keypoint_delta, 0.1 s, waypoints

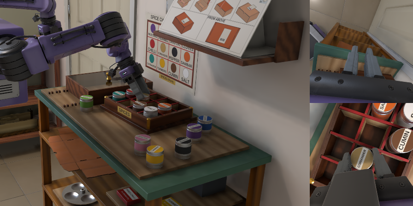R -21 543 1565, 51 84 -19, -35 0 -94, 49. L -449 463 1939, 11 98 18, 72 -20 66, 18. Base. Camera 1466, 2 35 94, 100 -5 0

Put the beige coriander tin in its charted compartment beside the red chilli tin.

R500500501505501511494501486 L500500501501500497501499497 B500500500
